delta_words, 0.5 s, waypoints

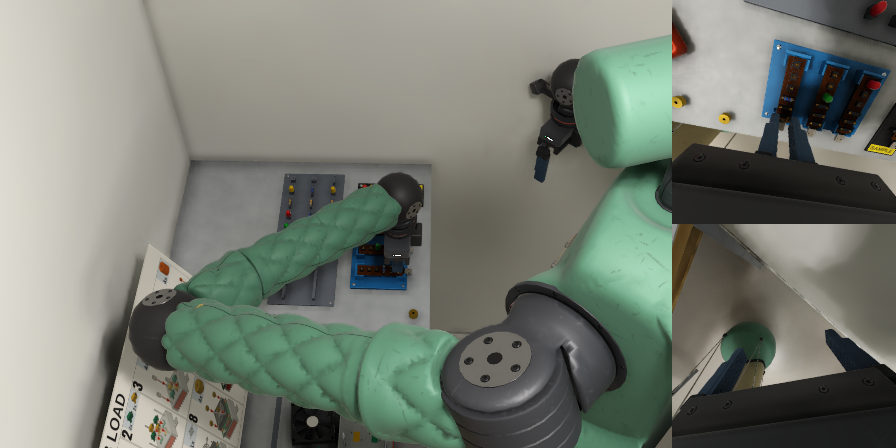R 363 1381 1161, -1 100 0, 68 1 74, 110. L 35 1457 974, 0 100 0, 7 0 100, 15. Base. Camera 2359, -5 80 59, 100 6 0

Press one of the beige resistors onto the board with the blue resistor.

R left 1 tipaway 0 L right 2 down 5 near 1 cw 1 close 6
